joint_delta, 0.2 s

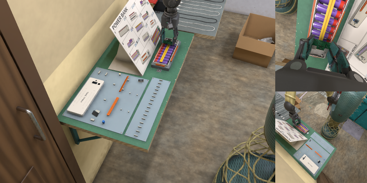R joints 160 30 -12 113 -33 -43 -72, 615 -494 72, 1 1 -100, 96 -28 1, 53. Torso joints 520. Camera 650 665 926, 8 -67 -74, -100 -9 -3

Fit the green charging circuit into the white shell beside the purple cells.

R513517473493489491478490
